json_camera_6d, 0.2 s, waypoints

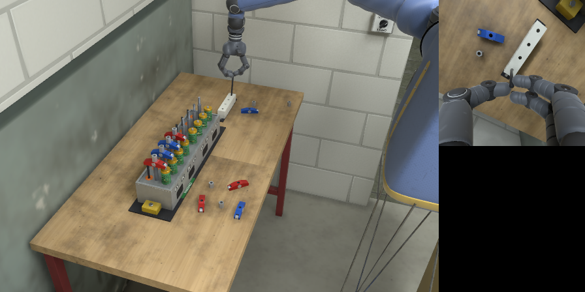R 62 -335 2163, -5 84 54, -98 6 -19, 0, tips 0 -13 158, 15 10 160, -15 7 158. Base. Camera 1162, 0 -80 -60
{"arm": {"position": [0.062, -0.335, 2.163], "rotation": [0.192, 0.539, -0.820, -0.980, 0.062, -0.188], "gripper": 0.000, "thumb": [0.000, -0.013, 0.158], "index": [0.015, 0.010, 0.160], "middle": [-0.015, 0.007, 0.158]}, "base": [0.000, 0.000, 0.000]}

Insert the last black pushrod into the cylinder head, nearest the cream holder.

{"arm": {"position": [0.062, -0.335, 2.163], "rotation": [0.192, 0.539, -0.820, -0.980, 0.062, -0.188], "gripper": 0.000, "thumb": [0.000, -0.012, 0.158], "index": [0.015, 0.007, 0.159], "middle": [-0.015, 0.008, 0.158]}, "base": [0.000, 0.000, 0.000]}
